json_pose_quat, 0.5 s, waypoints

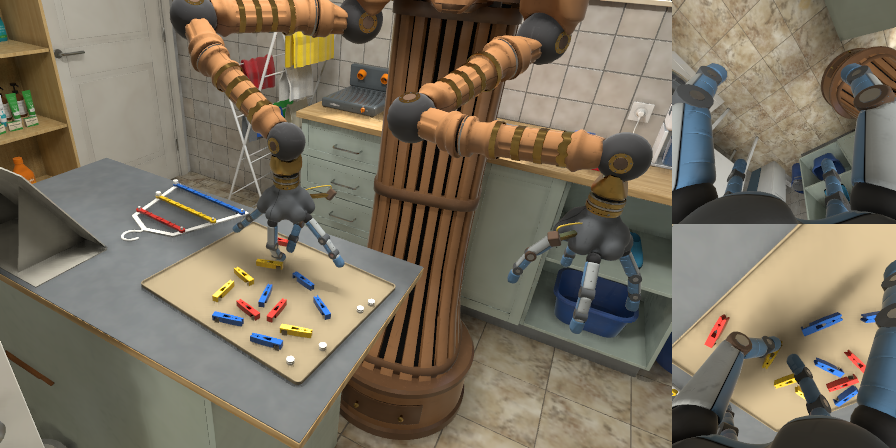R 563 -251 64, -1 0 -100, 99 -13 0, 20, tips 0 -20 179, 146 0 157, 0 20 178, -146 0 158. L 581 377 151, 0 0 -100, 0 -100 0, 195, tips 0 110 179, 110 0 179, 0 -110 179, -110 0 179. Base. Camera 1440 141 704, -83 -25 -50, -32 94 6
{"right": {"position": [0.563, -0.251, 0.064], "rotation": [0.001, -0.753, -0.658, 0.003], "gripper": 0.020, "thumb": [0.000, -0.020, 0.179], "index": [0.146, 0.000, 0.157], "middle": [0.000, 0.020, 0.178], "ring": [-0.146, 0.000, 0.158]}, "left": {"position": [0.581, 0.377, 0.151], "rotation": [0.001, -1.000, 0.000, 0.001], "gripper": 0.195, "thumb": [0.000, 0.110, 0.179], "index": [0.110, 0.000, 0.179], "middle": [0.000, -0.110, 0.179], "ring": [-0.110, 0.000, 0.179]}, "base": [0.000, 0.000, 0.000]}

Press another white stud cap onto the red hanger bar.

{"right": {"position": [0.630, -0.060, 0.062], "rotation": [-0.001, -0.715, -0.699, 0.000], "gripper": 0.021, "thumb": [0.000, -0.020, 0.178], "index": [0.145, 0.000, 0.158]}, "left": {"position": [0.580, 0.377, 0.149], "rotation": [0.000, -1.000, 0.000, 0.001]}}
